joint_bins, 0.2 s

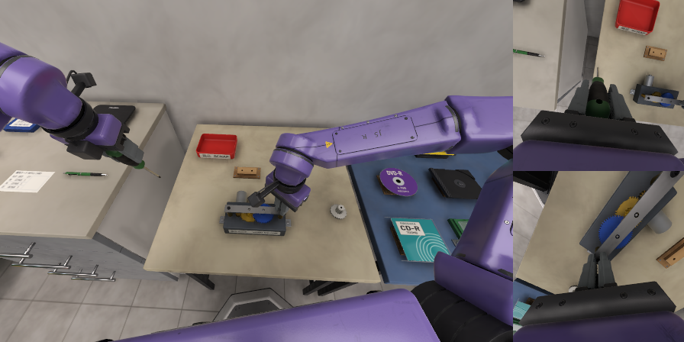R joints 130 41 58 131 87 82 -73, 355 -116 100, 0 0 -100, 80 60 0, 8. L joints 153 60 51 119 83 94 11, 460 235 254, 30 -7 -95, -20 -98 0, 35. Torso joints 665. Base. Head -8 52. Camera 125 -11 574, 61 -9 -79, -15 -99 0

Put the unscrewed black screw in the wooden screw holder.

129 128 128 128 129 128 44 19 128 128 128 128 128 128 128 69 128 128 128 128 128 128
